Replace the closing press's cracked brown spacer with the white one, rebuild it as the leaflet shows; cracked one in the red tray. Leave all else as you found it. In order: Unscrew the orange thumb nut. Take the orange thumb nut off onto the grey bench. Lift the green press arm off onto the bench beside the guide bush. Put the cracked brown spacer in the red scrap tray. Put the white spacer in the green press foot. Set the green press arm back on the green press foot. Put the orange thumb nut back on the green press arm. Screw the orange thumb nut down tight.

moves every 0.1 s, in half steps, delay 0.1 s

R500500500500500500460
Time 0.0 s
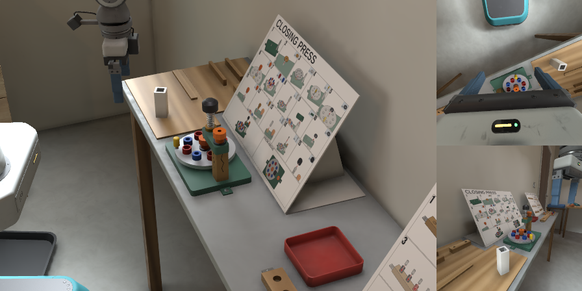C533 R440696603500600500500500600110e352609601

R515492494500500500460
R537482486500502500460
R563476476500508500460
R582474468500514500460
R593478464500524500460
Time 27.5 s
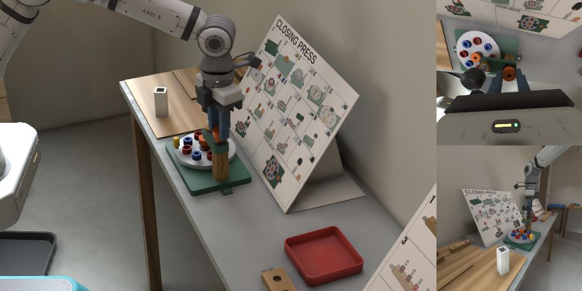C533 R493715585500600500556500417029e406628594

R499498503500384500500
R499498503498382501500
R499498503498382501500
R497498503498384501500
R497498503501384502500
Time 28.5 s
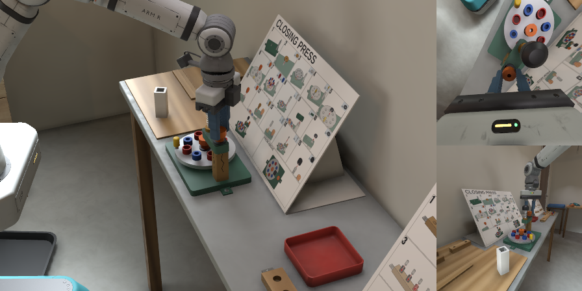C533 R494715585501600500541500591029e405627594

R497498503499384503500
R496498501498382501500
R496498501498384501500
R496498501498384501500
R496498501498384501500
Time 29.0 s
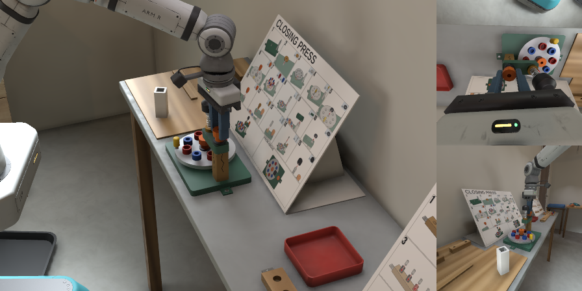C533 R494715585500600501445499584029e405628594

R496498501498382501500
R496498501498382501500
R498498501498384501500
R498498501498384501500
R498498501498384501500
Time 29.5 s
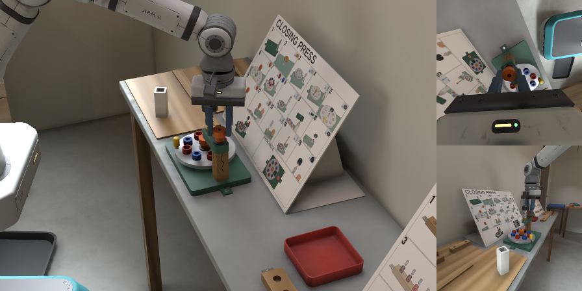C533 R494715585500600501400500498029e406628594

R498498501500384500500
R498498501500384500500
R498498501500384500500
R498498501500408500500
R498498501500452500500
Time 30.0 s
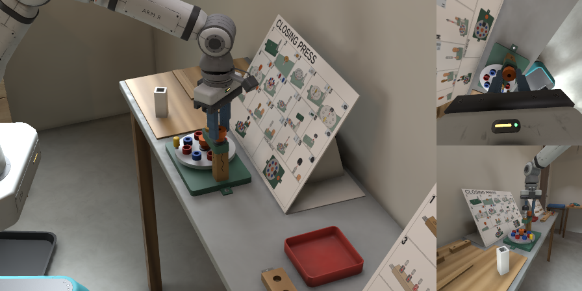C533 R493715585500600500448500414029e406628594

hold
hold
R499498503500500500510
R499498503500500500509
hold
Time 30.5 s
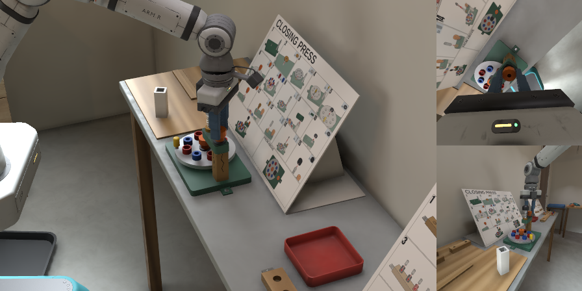C533 R493714585500600500460500408034e406628594

R499500498500502500500
R499500498500510500500
R500500500500546500500
R500500500500586500500
R500500500500610500500
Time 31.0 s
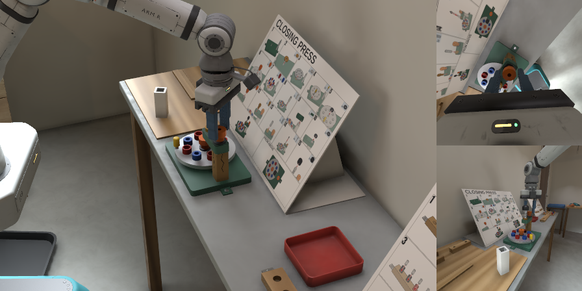C533 R493714585500600500442500419038e405627594

R500500500500614500500
R500500500499614498500
R500500500499616498500
R500498500500616500500
R500498500500616500500
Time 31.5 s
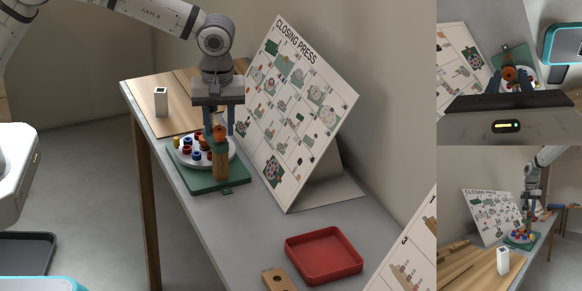C533 R493714585500600500400500506038e405627594

R500500500500614500500
R498500501502614499500
R500500500502614499500
R499500498500616500500
R500500500500616500500
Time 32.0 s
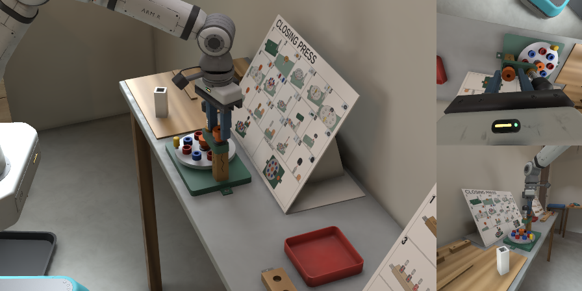C533 R493714585500600500451500587038e405627594

R500498500500616500500
R500498500500614500500
R500500500500614500500
R498500501499614498500
R498500501499616498500
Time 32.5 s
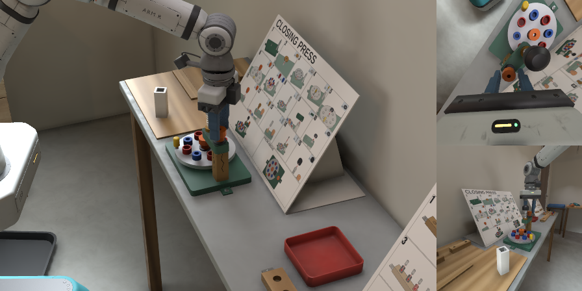C533 R493714585500600500548500588038e406628594

R500498500502616499500
R500500500502616499500
R499500498500614500500
R498500501500614500500
R500500500499614498500
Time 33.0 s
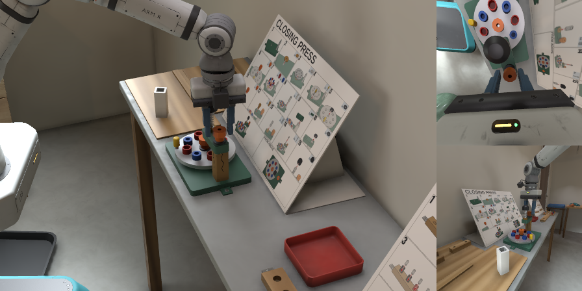C533 R493714585499600500600501506038e406628594

R500500500499616498500
R500498500500616500500
R500498500502616499500
R500500500501614497500
R500500500499606498500
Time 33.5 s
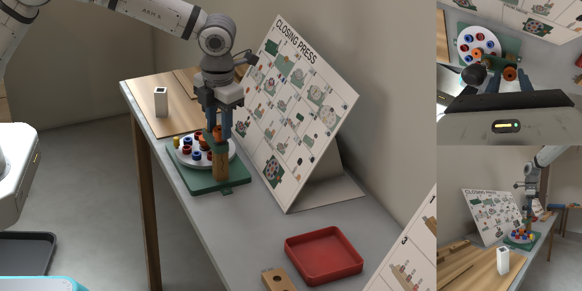C533 R493714585500600500558500418038e406628594

R500500500500570500500
hold
R500498500500506500500
R498498501500500500462
hold
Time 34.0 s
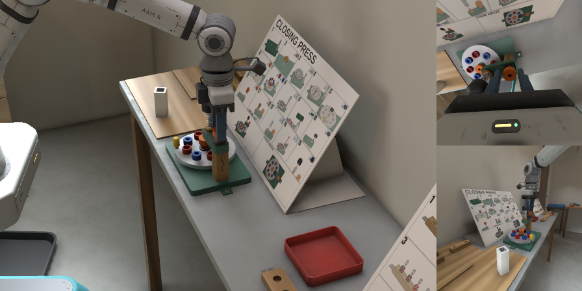C533 R493714585500600500520500402038e406628594

hold
hold
hold
hold
R499500503500492500500
